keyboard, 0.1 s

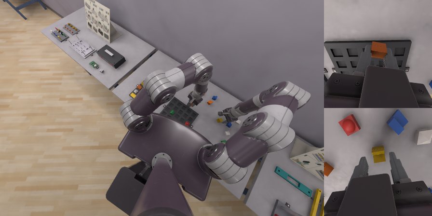R 477 822 228, 0 100 0, 19 0 -98, 48. L 238 796 348, 1 100 1, 62 0 -78, 29. Base. Camera 883, 0 93 36, 100 0 0

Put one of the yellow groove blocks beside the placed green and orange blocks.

L> a18 s11 q2 x12
